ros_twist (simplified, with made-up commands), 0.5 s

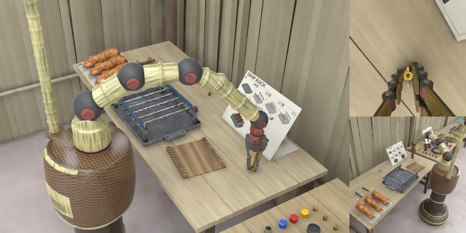R 580 -490 21, -1 1 -100, 62 -79 -1, 15. Base. Camera -868 -1259 1462, 61 53 -58, 66 -75 0

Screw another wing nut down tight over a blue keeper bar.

twist: {linear: {x: -0.039, y: 0.012, z: 0.131}, angular: {x: 0.00, y: 0.00, z: 0.48}}
gripper: {position: 0.009}
cmd_vel: {linear: {x: 0.000, y: 0.000}, angular: {z: 0.000}}
